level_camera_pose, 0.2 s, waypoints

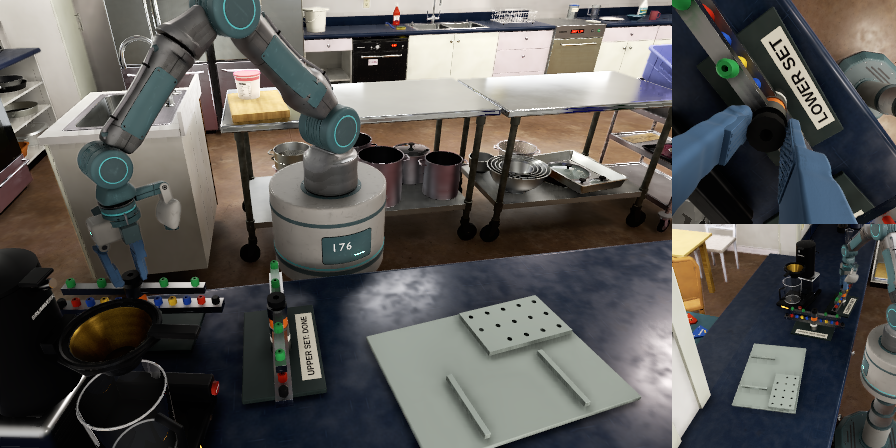R -424 573 757, 0 100 0, 75 0 66, 32. Base. Camera 720, -1 52 86, 100 1 0
R394643439500600500575500566032 B500500500

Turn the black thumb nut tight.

R395643437500600500597500523023 B501500500
